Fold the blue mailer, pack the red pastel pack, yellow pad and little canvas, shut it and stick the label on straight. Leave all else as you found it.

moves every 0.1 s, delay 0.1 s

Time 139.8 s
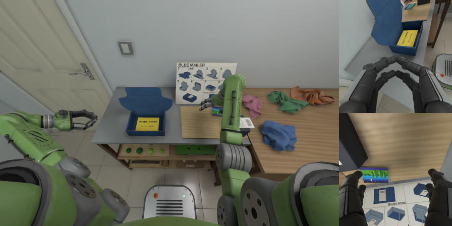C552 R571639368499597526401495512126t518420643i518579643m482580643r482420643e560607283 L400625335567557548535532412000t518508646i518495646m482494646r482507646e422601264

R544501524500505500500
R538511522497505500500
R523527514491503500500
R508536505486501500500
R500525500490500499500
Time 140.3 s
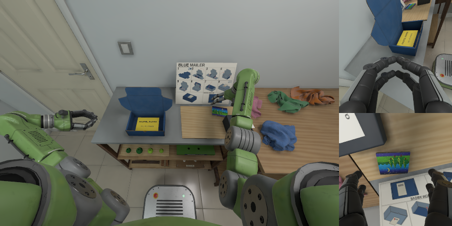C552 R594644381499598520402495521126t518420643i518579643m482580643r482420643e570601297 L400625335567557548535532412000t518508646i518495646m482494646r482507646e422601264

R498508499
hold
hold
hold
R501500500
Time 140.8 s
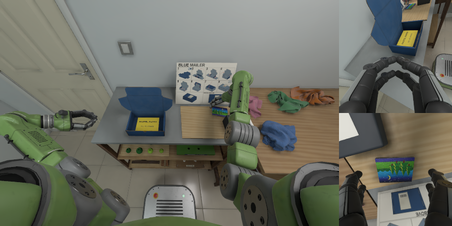C552 R594650381500599512402498521126t518420643i518579643m482580643r482420643e571600301 L400625335567557548535532412000t518508646i518495646m482494646r482507646e422601264

R500504500498500500500t500506503i500496502m500496502r500506503
R499511499495500500500
R499517498494500500500m500496503
R500518499495500500500i500497502m500497502r500504501
R500517499496500500500i500497502m500496502r500504501
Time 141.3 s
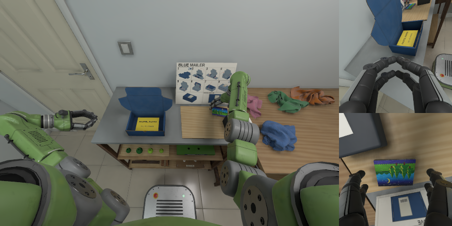C552 R594655381500600506402499521126t518425646i518576645m482577645r482425646e571599304 L400625335567557547535532412000t518508646i518495646m482494646r482507646e422601263

R500517499497500500500t500502500i500496501m500494501r500506500e501496508
R500514498498500500500t500503500i500495500r500505500 Lr500496499
R500506499499500500500t500505501i500495500m500495500r500504500
Rt500505501i500495500m500496500r500505500
Rt500504500i500495500m500496500
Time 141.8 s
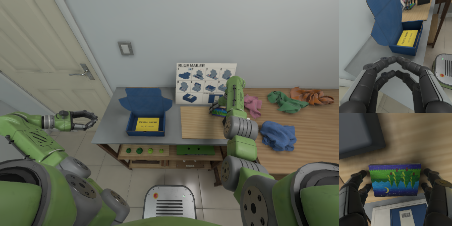C552 R593663381500600500402500521124t518429646i518569647m482569647r482433647e571599307 L400626335567557547535532412000t518508646i518495646m482494646r482507646e422602263

Rt500503500i500495500m500496500r500504500
Rt500503500i500496500m500496500r500504500
Rt500503500i500496500m500496500r500504500
Rt500503500i500496500m500496500r500504500
Rt500503500i500501500m500501500r500499500
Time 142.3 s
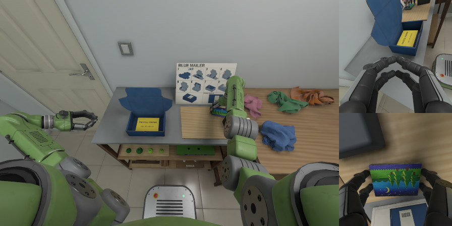C552 R593663381500600500402500521112t518435647i518563647m482563647r482439647e571599307 L400625335567557547535532412000t518508646i518495646m482494646r482507646e422601263

Rt500504500
Rt500504500i500501500
Rt500501500i500495501m500496501r500505501
Rt500507501i500484502m500485502r500515502
Rt500513501i500475502m500476502r500524501
Rt500516502i500474502m500475502r500525501
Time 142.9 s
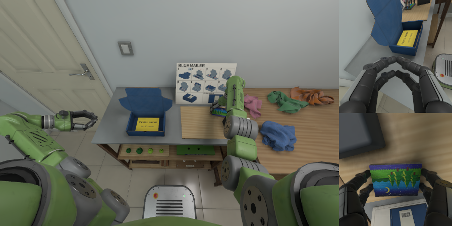C552 R593663381500600500402500521106t518439647i518561647m482561647r482440647e571599307 L400625335567557547535532412000t518508646i518495646m482494646r482507646e422601263

R500499499r500525501
Rt500516501i500476501
Rm500477501r500525501
R500499499
R500496499
R499490500501500500500 Lr500497498
R494480507504500500500
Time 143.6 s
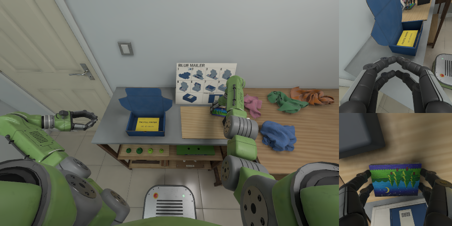C552 R593663381500600500402500521104t518440647i518560647m482561647r482440647e571599307 L400625335567557547535532412000t518508646i518495646m482494646r482507646e422601263

R490470514509500500500
R492461509513500500500
R493459499515499500500
R482470485511498500500
R467485475505496500500
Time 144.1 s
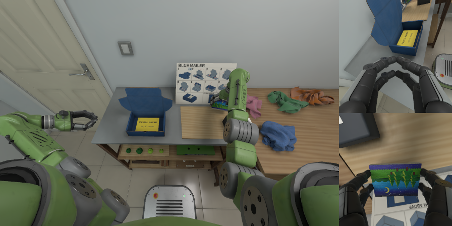C552 R590647385500598518402497521104t518440647i518560647m482561647r482440647e569598300 L400626335567557547535532412000t518508646i518495646m482494646r482507645e422601263

R458495471500495499500
R456499470498495499500
R456501470497495500500
R456501470497495500500
R456501469497495500500e484511479 Le500499500
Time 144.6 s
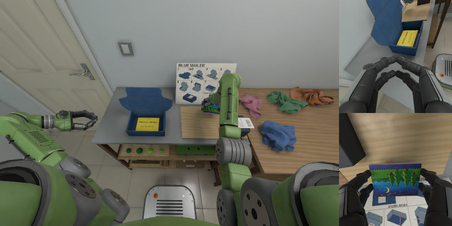C552 R569642371500598522401498513104t518440647i518560647m482561647r482440647e558604285 L400626335567557547535532412000t518508646i518495646m482494646r482507645e422601264

R457501468497494500500
R457501469497494500500
R456500470497495499500
R454501474497496500500
R452501479497496500500
